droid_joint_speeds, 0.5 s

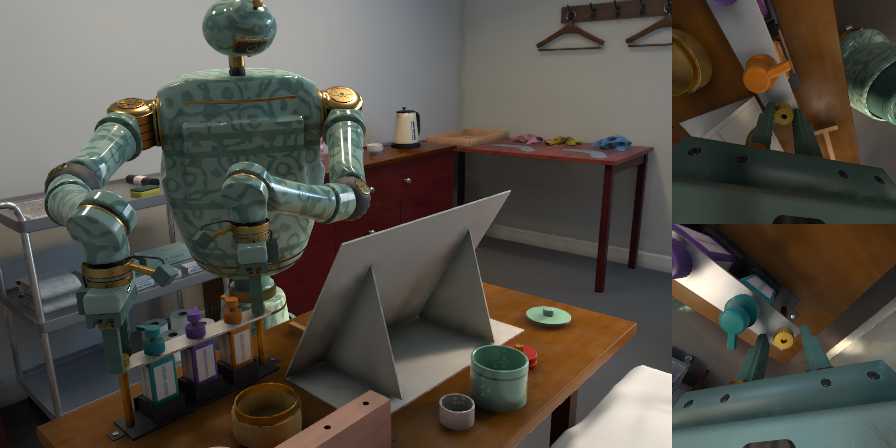R joints 79 23 -64 49 101 -114 156, 632 -260 124, 0 -2 -100, 99 -13 0, 40. L joints 64 -6 -54 71 97 -142 -163, 503 -38 126, 0 2 -100, -100 10 0, 23. Torso joints 318. Base. Camera 1479 -131 534, -94 23 -27, 25 97 -4

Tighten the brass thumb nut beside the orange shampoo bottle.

[0.00, 0.00, 0.00, 0.00, 0.00, 0.00, 0.00, 0.63, 0.01, 0.01, -0.01, 0.00, 0.02, 0.02, 0.19, 0.70, 0.000, 0.000, 0.000, 0.000]
